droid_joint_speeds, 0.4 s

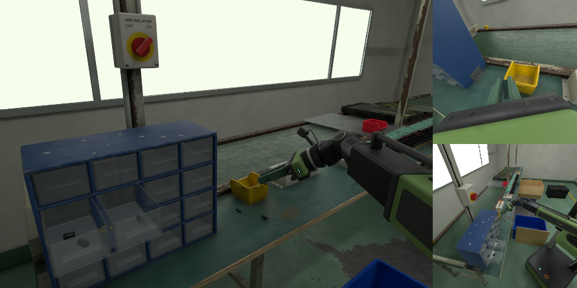R joints 79 141 54 -69 104, 382 -702 109, 81 -21 -55, -25 -97 0, 16. Torso joints 500. Camera 401 89 493, 16 -93 -33, -99 -17 0

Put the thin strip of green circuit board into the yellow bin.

[-0.21, 0.006, -0.38, 0.69, 0.72, 1.00, 0.000]
